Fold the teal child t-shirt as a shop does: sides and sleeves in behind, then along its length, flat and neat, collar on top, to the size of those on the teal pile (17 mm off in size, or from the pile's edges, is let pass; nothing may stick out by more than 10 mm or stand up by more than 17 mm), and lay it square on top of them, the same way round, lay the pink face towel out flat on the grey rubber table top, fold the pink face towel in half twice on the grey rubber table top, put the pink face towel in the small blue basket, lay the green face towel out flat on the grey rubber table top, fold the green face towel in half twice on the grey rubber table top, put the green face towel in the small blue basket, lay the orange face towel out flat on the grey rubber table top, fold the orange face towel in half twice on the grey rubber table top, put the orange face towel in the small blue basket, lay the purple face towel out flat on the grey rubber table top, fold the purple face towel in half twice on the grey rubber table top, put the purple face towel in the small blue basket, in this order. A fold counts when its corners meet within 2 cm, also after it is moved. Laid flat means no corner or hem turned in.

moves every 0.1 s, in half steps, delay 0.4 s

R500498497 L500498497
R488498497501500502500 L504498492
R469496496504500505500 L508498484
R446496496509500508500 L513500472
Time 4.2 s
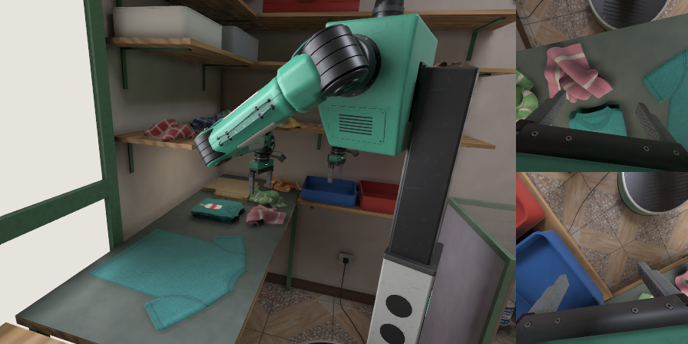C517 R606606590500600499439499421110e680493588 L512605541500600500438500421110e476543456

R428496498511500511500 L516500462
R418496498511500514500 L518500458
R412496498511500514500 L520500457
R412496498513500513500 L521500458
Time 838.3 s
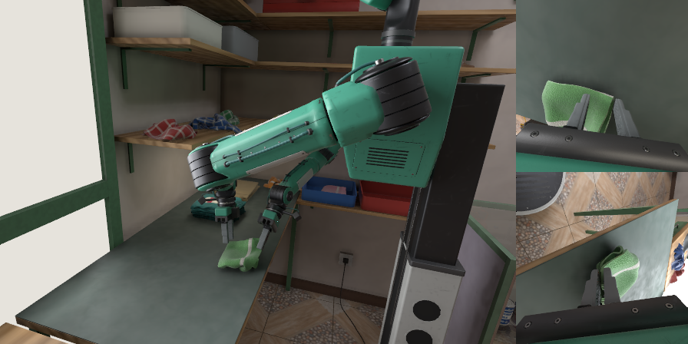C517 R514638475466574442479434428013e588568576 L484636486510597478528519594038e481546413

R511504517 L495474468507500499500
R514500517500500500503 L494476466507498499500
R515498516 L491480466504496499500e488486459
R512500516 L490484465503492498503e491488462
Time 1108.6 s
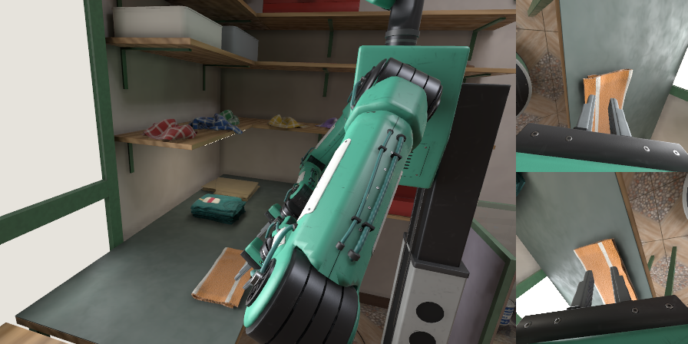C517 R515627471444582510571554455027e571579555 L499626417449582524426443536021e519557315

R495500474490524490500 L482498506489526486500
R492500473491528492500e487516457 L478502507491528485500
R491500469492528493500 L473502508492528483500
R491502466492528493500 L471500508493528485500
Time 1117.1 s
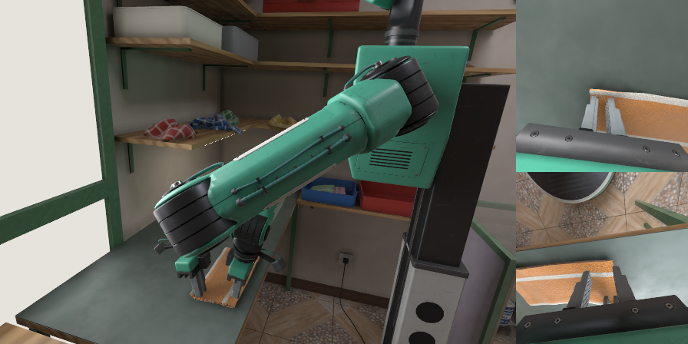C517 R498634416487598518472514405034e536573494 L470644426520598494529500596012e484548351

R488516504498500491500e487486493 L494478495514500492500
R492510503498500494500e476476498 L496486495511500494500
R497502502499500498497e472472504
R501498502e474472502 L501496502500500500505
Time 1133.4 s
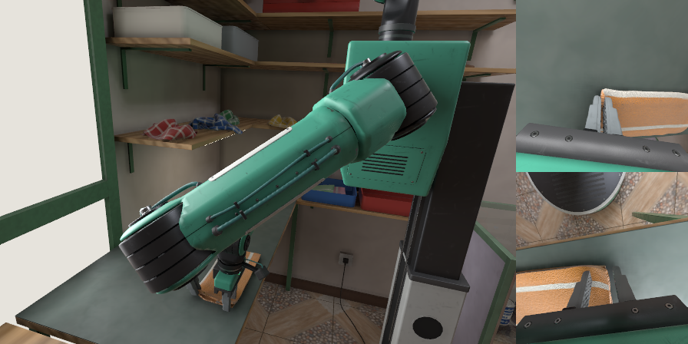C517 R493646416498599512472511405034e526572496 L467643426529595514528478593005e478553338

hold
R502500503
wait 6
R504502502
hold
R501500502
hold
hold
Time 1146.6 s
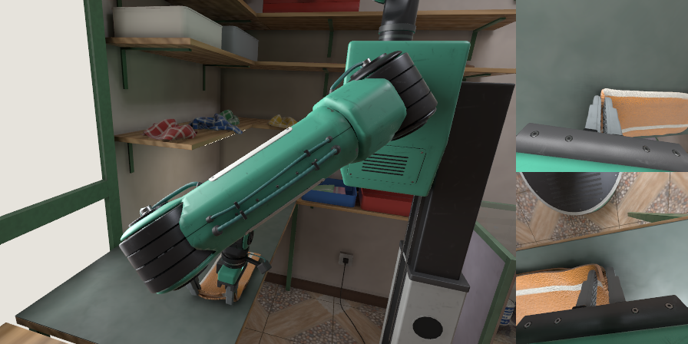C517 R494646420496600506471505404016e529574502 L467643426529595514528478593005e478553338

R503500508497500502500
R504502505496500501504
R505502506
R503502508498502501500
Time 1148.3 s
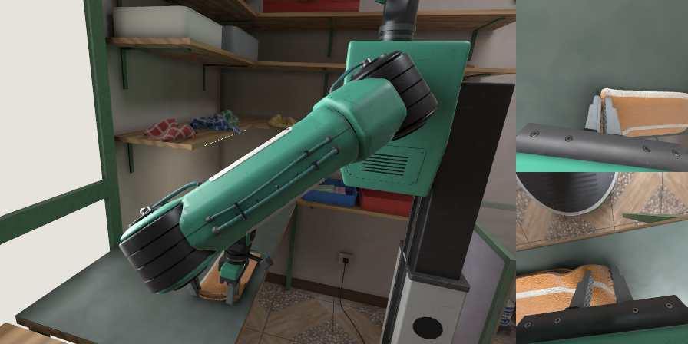C517 R494646422495600501472499404029e531574507 L467643426528595514528478593005e478553338

R502508506500500500496
R503506508502500499500 L501498502
R503506508503502500494
R503508508503502500500
R502508506502500499496
R503506508
R502506506503500500496
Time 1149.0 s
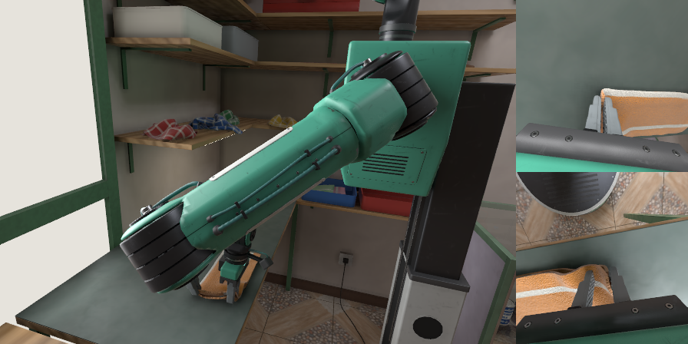C517 R494646422495600501472500404025e531574507 L467643426528595514528478593005e478553338

R503508508
hold
R502506506
hold
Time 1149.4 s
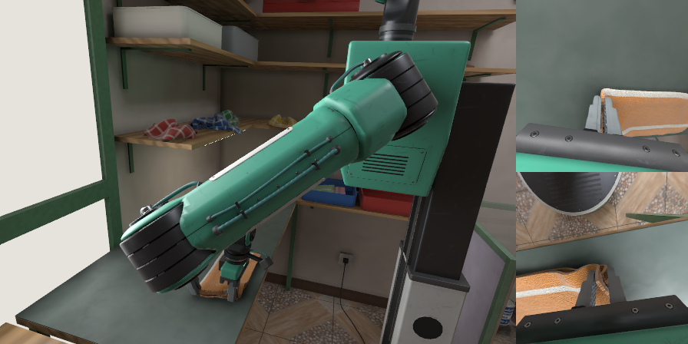C517 R495646423496600503472502404018e530574507 L467643426529595514528478593004e478553338

hold
hold
R501498502
hold
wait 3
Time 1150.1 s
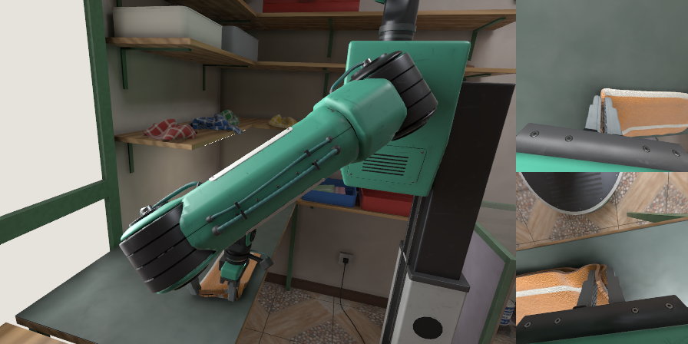C517 R495646423495600504472502404015e530574507 L467643426529595514528478593004e478553338

R501502502500500500505
hold
R502500503500500500506
R502500503
R502502503498502501506
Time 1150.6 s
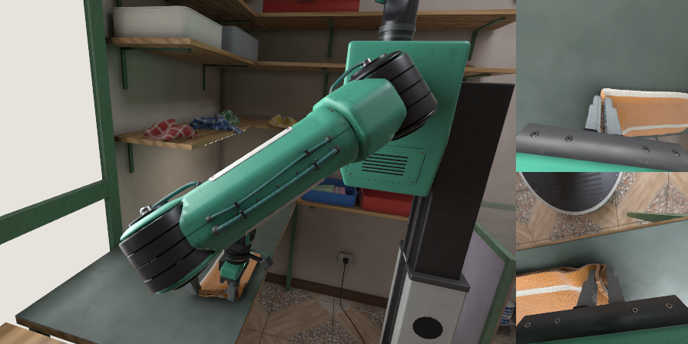C517 R495646423495600504472503404015e530574507 L467643426529595514528478593004e478553338

hold
R501500502497500500506
hold
R502502503498500501500
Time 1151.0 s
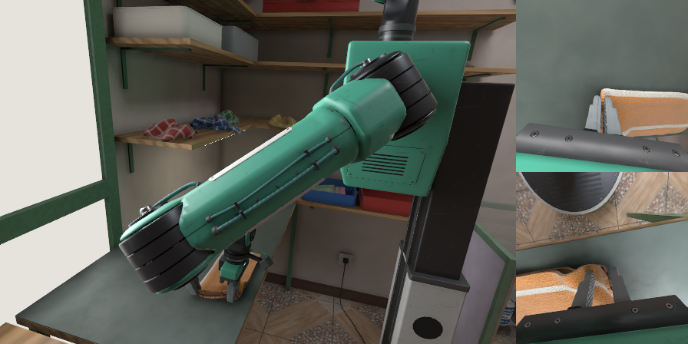C517 R495646423496600504472502404025e530574507 L467643426529595514528478593004e478553338

hold
R501500502498500501500
hold
hold
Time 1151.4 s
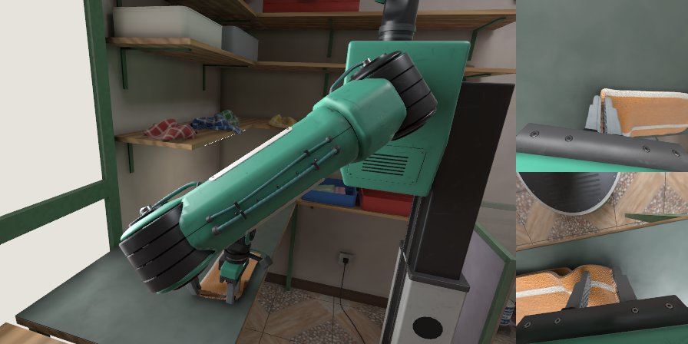C517 R495646423495600502472501404036e531574507 L467643426529595514528478593004e478553338

R503498500503500500500
R502496499504500499503
R500494497506502498500
R499492493509502498494
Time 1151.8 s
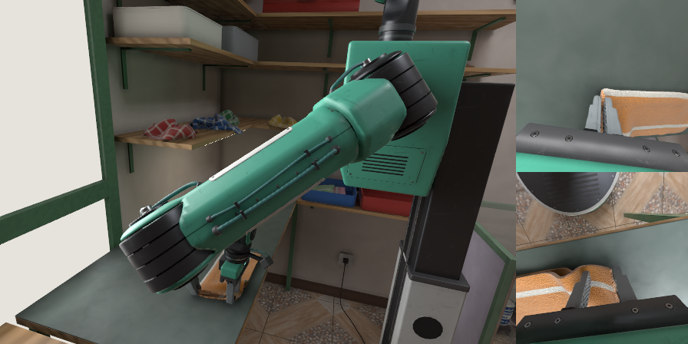C517 R495646423495600501472500404036e531575508 L467643426529595514528478593004e478553338

R499492488513500497500
R499492488516500495493
R499494488514500495504
R499496493509500498500
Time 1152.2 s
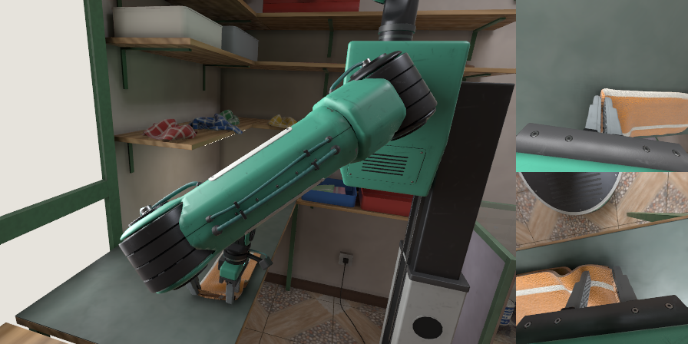C517 R494645422496600505471504404036e530574506 L467643426529595514528478593004e478553338

R500496497504500499500
hold
R503498500
hold
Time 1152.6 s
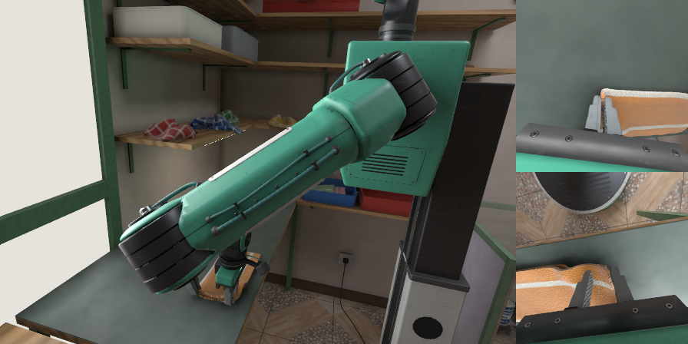C517 R494644420499599515472515405030e527573498 L467643426529595514528478593005e478553338

R503500500500500500497
hold
hold
hold
R504498505497500502497
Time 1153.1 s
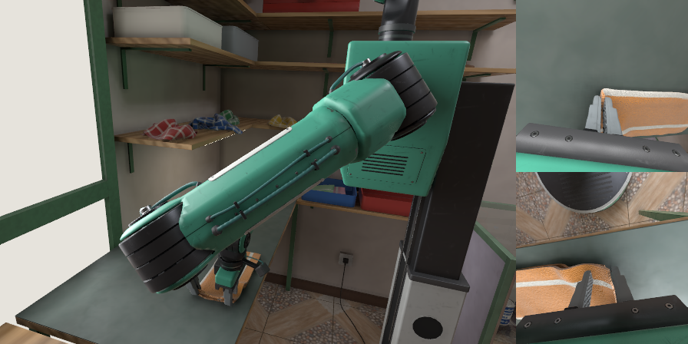C517 R494644419500599517472516405030e527573496 L467643426529595514528478593004e478553338

R503496508494500502493
R503498508494498502494
R502500503497498502497
R503504500503500500500
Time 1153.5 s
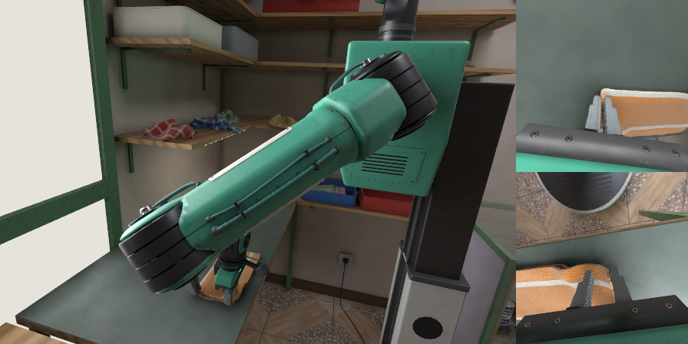C517 R494644419499599516472516405024e527573496 L467643426529595514528478593004e478553338

R503506500508500497500
R503506500510500497500
R500506500509500498500
R502506499506500498500
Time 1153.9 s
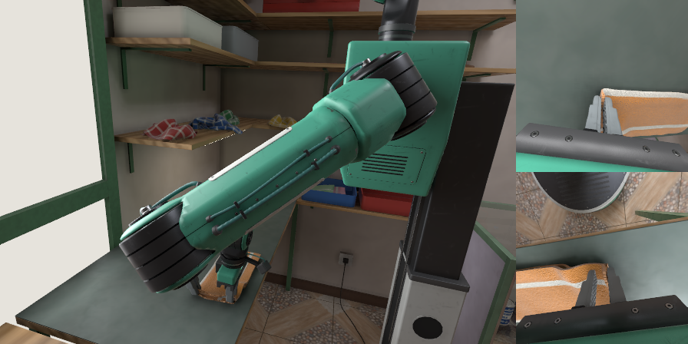C517 R494644420498599513472512405017e527573499 L467643426529595514528478593004e478553338

hold
hold
R501502502500500500500
hold
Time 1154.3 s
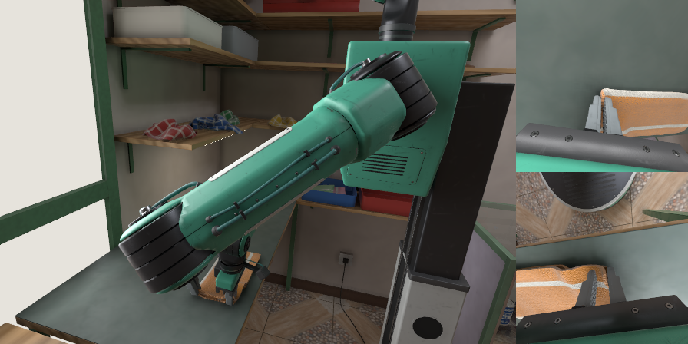C517 R494646420500598520473519406018e527573495 L467643426529595514528478593004e478553338

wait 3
R502502503
hold
hold
R502500503503500500500
R502498503504502499493
R505498506509502498500
R505498509510500497497
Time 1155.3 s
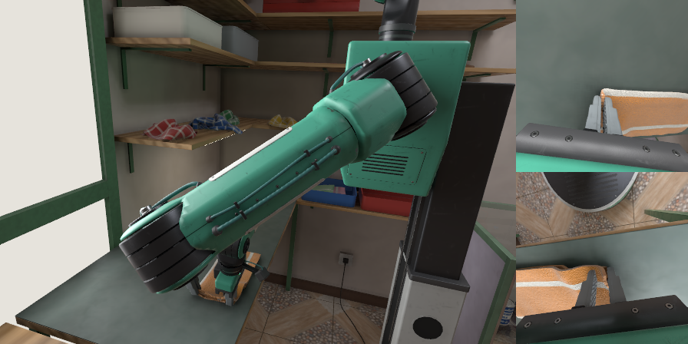C517 R494646420501598521473520406018e527573494 L467643426529595514528478593004e478553338

R503500508508500497500
R502504506
hold
R502502503
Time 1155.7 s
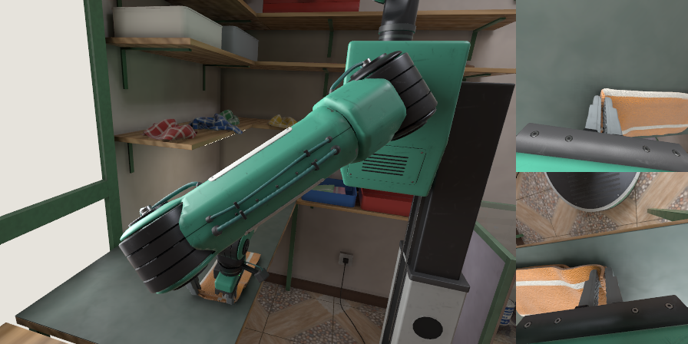C517 R494646420501597525472524407011e526573492 L467643426529595514528478593004e478553338

hold
R502502503501500502505
hold
R501502502500500500497
hold
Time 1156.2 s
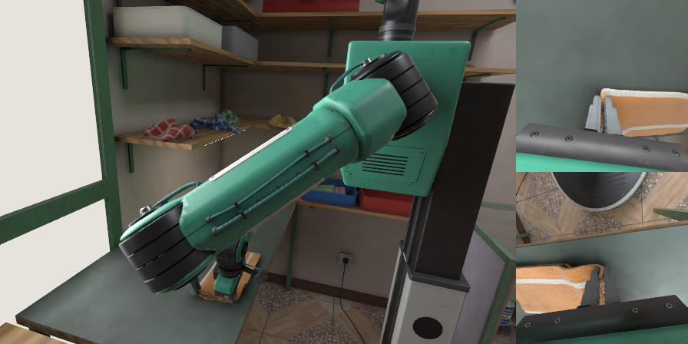C517 R494646421503596528472527408008e526572491 L467643426529595514528478593004e478553338

hold
hold
R501500502
hold
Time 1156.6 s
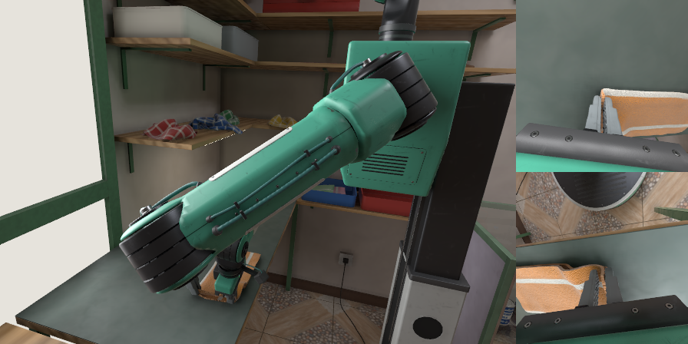C517 R494646421503596528472528408009e526572491 L467643426529595514528478593004e478553338

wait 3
R503502500497500502504
R502502499492500503500
R502500499490498503503
R500500497490498503500
R500502497491500505504
R500502497492500503500
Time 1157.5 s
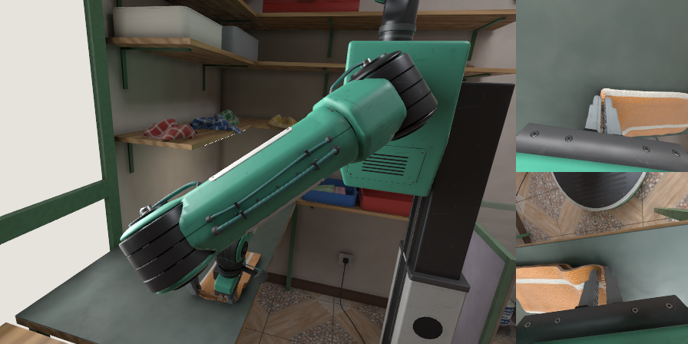C517 R494646421503596528472528408011e526572491 L467643426529595514528478593004e478553338

R500500497494500502503
R500500497494500502500
R502502499494500502503
R502502496494500502500
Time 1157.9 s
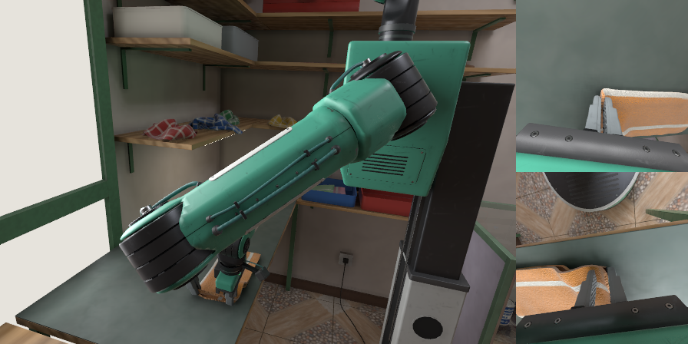C517 R494646421500598521472520406019e527573494 L467643426529595514528478593004e478553338

hold
R502500499498500501497
hold
hold
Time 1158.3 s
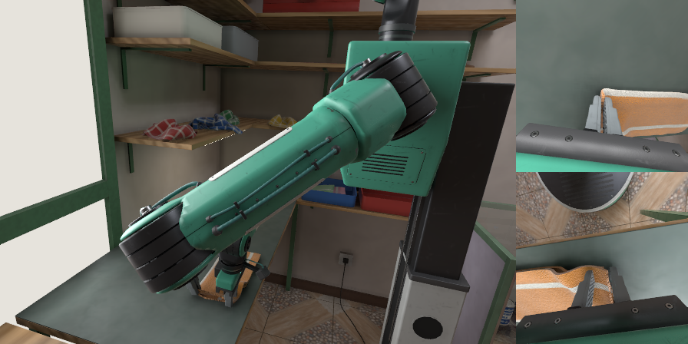C517 R494646420499599517472516405025e528574496 L467643426529595514528478593004e478553338

R502502499
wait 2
R502500499493500501500
R502498499487500503503
R502496499484500505500
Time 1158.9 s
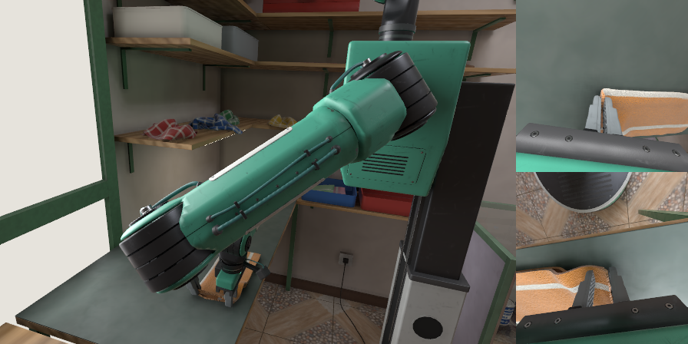C517 R494646420499599516472515405023e528574496 L467643426529595514528478593004e478553338

R504496502479500506500
R504494502475500507500
R502496503475500507497
R502496503478500507500
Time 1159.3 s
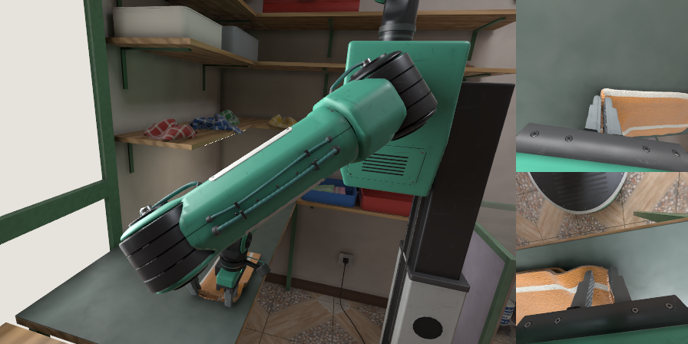C517 R494646419498599510472509405026e529574499 L467643426529595514528478593004e478553338

R502496503479500506493
R503500508485500504500
R503500508492500503497
R503500508
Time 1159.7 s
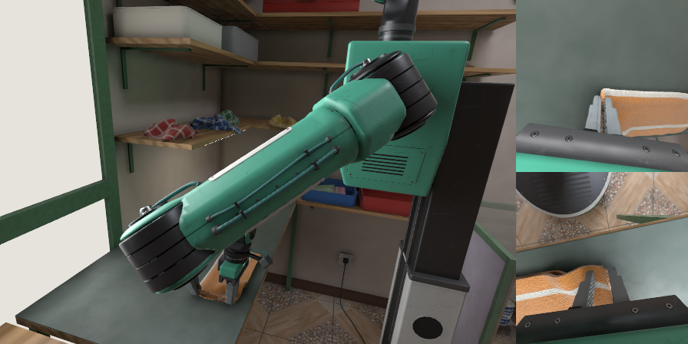C517 R494645420493600493472492405023e533576508 L467643426529595514528478593004e478553338

hold
R502500503
R502500503
hold
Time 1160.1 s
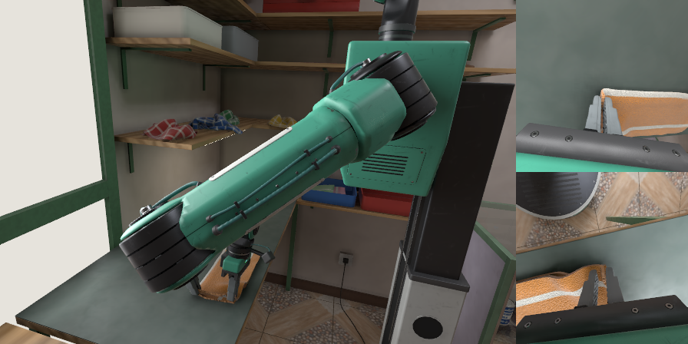C517 R494645421490598484472482406013e537578514 L467643426529595514528478593004e478553338

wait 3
R501502502506500498500
R501504502512500496500
R503504500515500496500
R503502500515500496500
R501504502515500496500
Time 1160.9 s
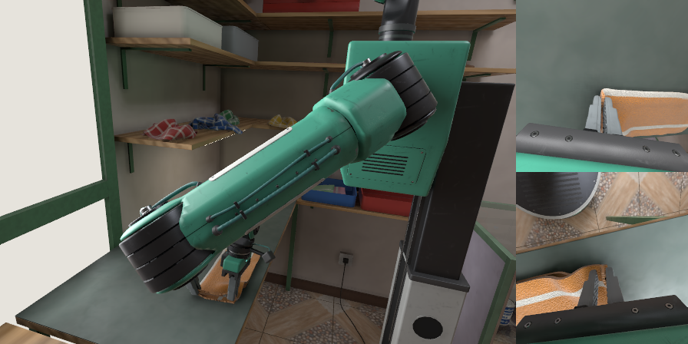C517 R494645421490598484472482406013e537578515 L467643426529595514528478593004e478553338

R501504502515500496500
hold
hold
hold
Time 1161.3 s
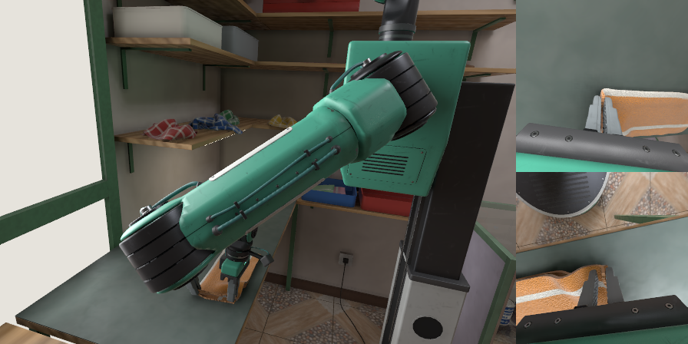C517 R494645421493600494471492404013e534577510 L467643426529595514528478593004e478553338

R502504503
hold
hold
R502500499502498499495
R499498496
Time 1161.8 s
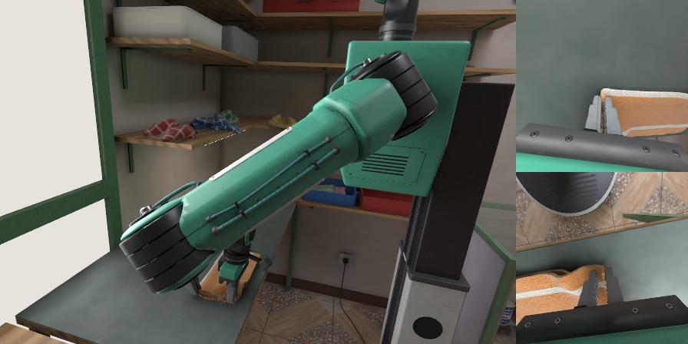C517 R494646421495600501471499404013e533576506 L467643426529595514528478593004e478553338

R501500494501500502496
R502500496501500502497
hold
hold
hold
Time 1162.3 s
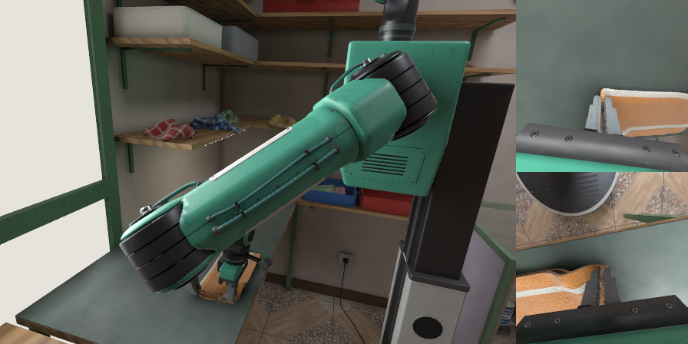C517 R494646421495600502472500404005e532576505 L467643426529595514528478593004e478553338

R502498499497500500497
hold
hold
R504500502500500500504
R505498506
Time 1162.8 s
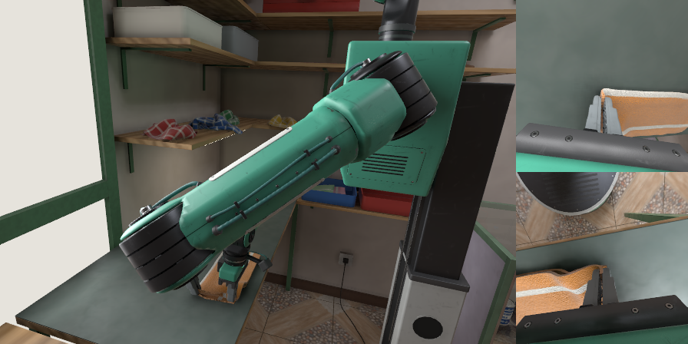C517 R494646421495600503472501404003e532576505 L467643426529595514528478593004e478553338

R507498509498500501500
R506498511
R505500509
hold
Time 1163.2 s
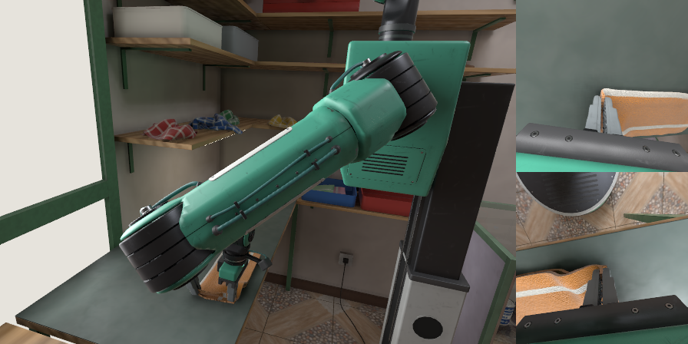C517 R494645421495600502472500404003e532576505 L467643426529595514528478593004e478553338

R502502503
R502504503501500502500
hold
hold
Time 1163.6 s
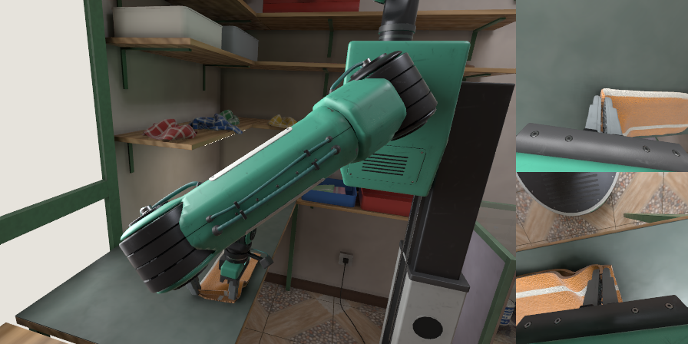C517 R495645423495600501472500404003e533576507 L467643426529595514528478593004e478553338

hold
R504502502
R504504502
hold
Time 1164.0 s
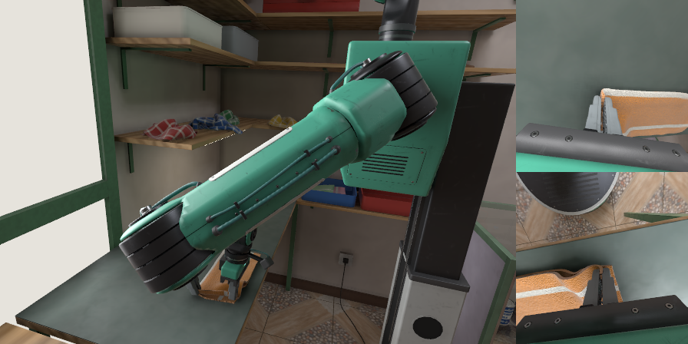C517 R495646423494600502472500404003e533577507 L467643426529595514528478593004e478553338

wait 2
R503502500499500498510
R502502496500500497509
R501504494500500497508
R499502493
R498502491502500499509
R499504493509500498500
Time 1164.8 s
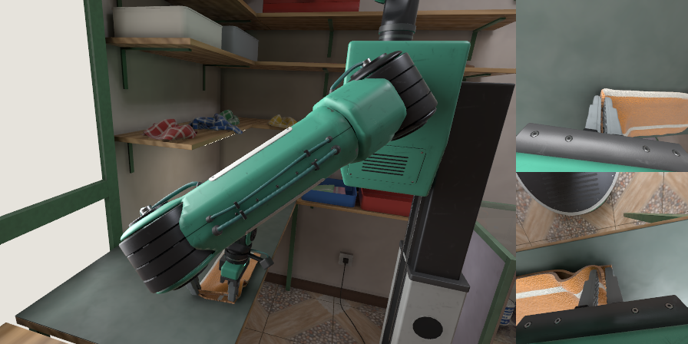C517 R495646422494600501472500404012e533577507 L467643426529595514528478593004e478553338

R502504496513500497500
R500504497516500495500
R500504497516500495500
hold
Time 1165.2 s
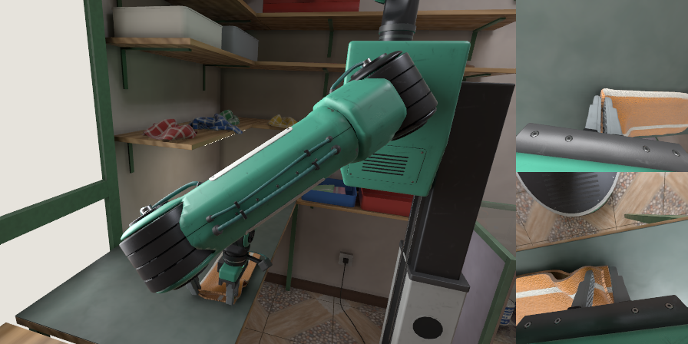C517 R494646421496600502472501404025e532577505 L467643426529595514528478593004e478553338

hold
hold
hold
hold
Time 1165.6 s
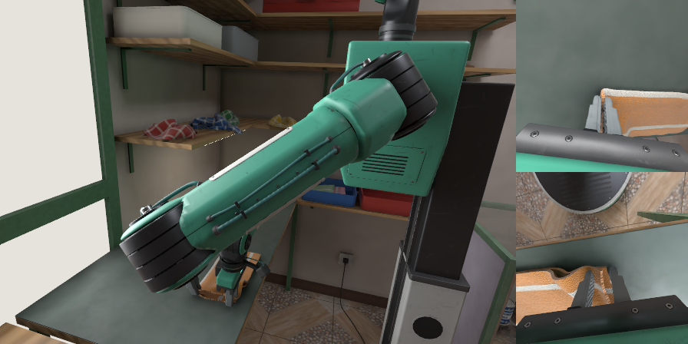C517 R494646420500599515472515405025e530575497 L467643426529595514528478593004e478553338

R503502500498500501497
R503502500500500500500
R504504502502500499504
hold
R502504503500500500506
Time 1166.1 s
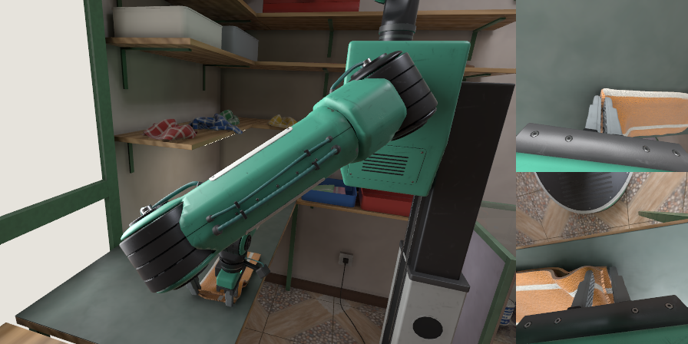C517 R494646420499599515472515405025e529575497 L467643426529595514528478593004e478553338

R504504505502500499500
hold
R504506505500502500509
hold
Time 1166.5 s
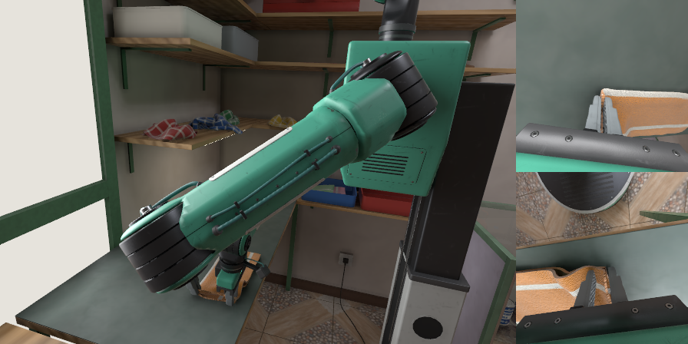C517 R494646421500599516472516405019e529575497 L467643426529595514528478593004e478553338

hold
hold
hold
R504504505497500500508
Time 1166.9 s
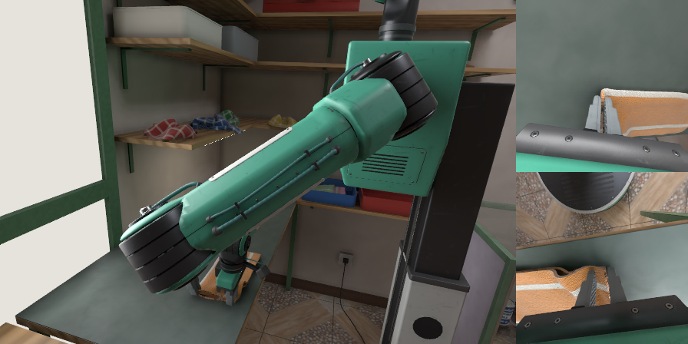C517 R494646421500599517472516405019e529575497 L467643426529595514528478593004e478553338

R504504505490500503500
R504504505482500506507
R504506505479500506500
R502506506481500505507
R502506506481500505500
R504508505479502506507
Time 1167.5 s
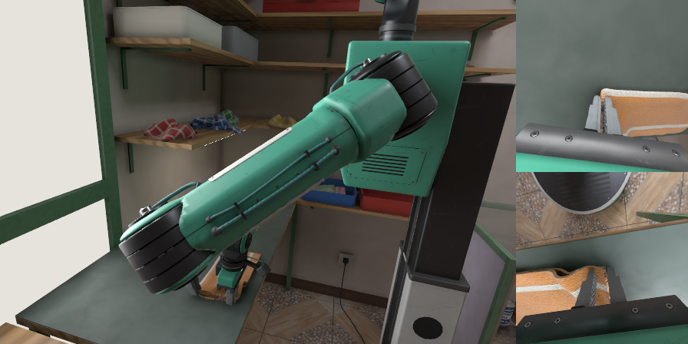C517 R494646421498599512472511405017e530576499 L467643426529595514528478593004e478553338

R503508508479502506500
R503508508481500505507
R504510505482500506500
R504510505485500504500
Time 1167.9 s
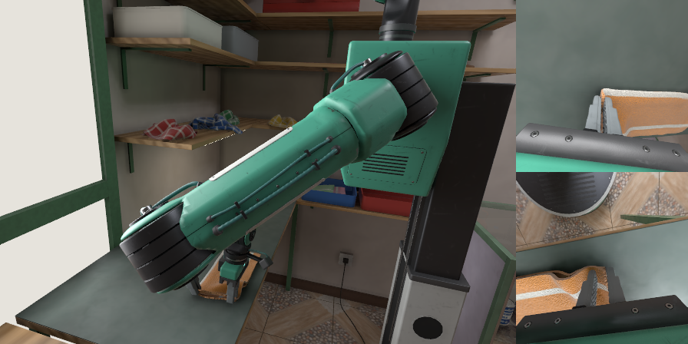C517 R494646421494600497472495404016e534577507 L467643426528595514528478593004e478553338

hold
R504510505
R504510505500500500490
R504508505
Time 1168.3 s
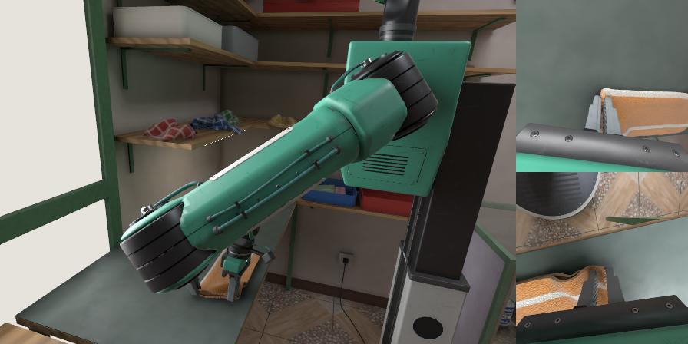C517 R494645421489598483473480406014e539579514 L467643426528595514528478593004e478553338

R501500502500500500506
R502500499
hold
L503498500
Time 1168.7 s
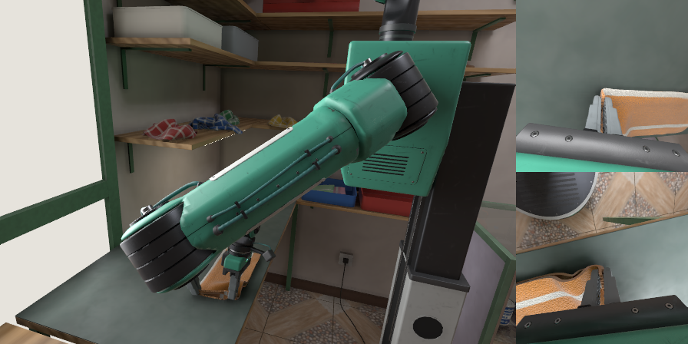C517 R494645422489597481473478406007e540580516 L467643426529595514528478593004e478553338

hold
hold
R502502499509500498500
R502502499521500494500
R500502497527502492500
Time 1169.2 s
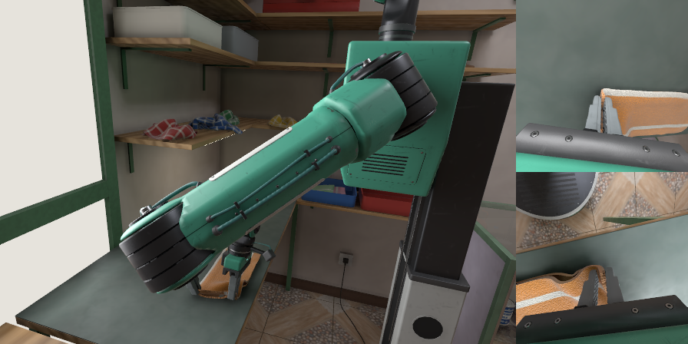C517 R494645422489598481473479406013e540580516 L467643426529595514528478593004e478553338

R502504499527502492497
R502504499527500492509
R503502500527500492497
R502502503522500493500
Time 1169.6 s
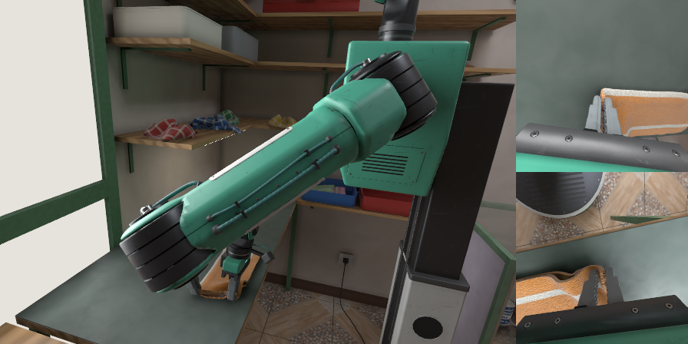C517 R494645422492599491472489405013e538579513 L467643426528595514528478593004e478553338

R504502505518500494500
R504500505510500497500
R502500503504500499500
hold
